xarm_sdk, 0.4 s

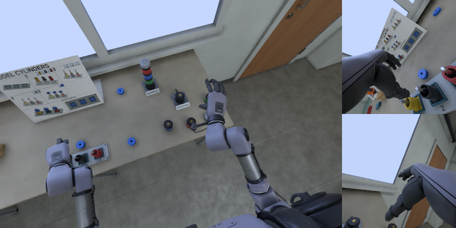R 457 -266 1124, 72 -13 -68, 57 -46 68, 96, tips 15 -12 123, 26 105 124, 5 106 125, -16 106 122, -40 102 103. L 452 415 989, 22 40 -89, -97 -1 -25, 71, tips 15 -5 125, 24 -91 125, 5 -91 125, -11 -40 66, -27 -38 59. Base. Camera 213 -19 1685, 34 -12 -93, -34 -94 0
right.set_servo_cartesian([456.7, -265.8, 1124.5, 135.0, -14.9, 65.7])
right.set_gripper_position(850)
right.move_thumb(15.0, -12.0, 123.1)
right.move_index(25.9, 105.4, 124.4)
right.move_middle(5.0, 106.3, 125.3)
right.move_ring(-16.1, 106.2, 121.7)
right.move_little(-39.7, 102.0, 103.2)
left.set_servo_cartesian([452.5, 414.5, 988.9, -164.6, 22.5, -83.3])
left.set_gripper_position(628)
left.move_thumb(14.8, -4.7, 124.7)
left.move_index(24.5, -90.6, 125.4)
left.move_middle(5.0, -90.8, 125.2)
left.move_ring(-11.3, -40.4, 66.0)
left.move_little(-27.0, -37.5, 59.5)
base.move(0.0, 0.0, 0.0)

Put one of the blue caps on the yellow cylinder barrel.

right.set_servo_cartesian([456.8, -265.6, 1124.4, 135.0, -14.9, 65.7])
left.set_servo_cartesian([479.4, 415.8, 988.7, -168.4, 11.4, -58.2])
left.set_gripper_position(547)
left.move_thumb(14.8, -9.8, 124.7)
left.move_index(24.5, -87.3, 125.5)
left.move_middle(5.0, -87.3, 125.2)
left.move_ring(-11.4, -40.0, 65.6)
left.move_little(-27.3, -37.5, 59.6)
base.move(0.0, 0.1, 0.0)
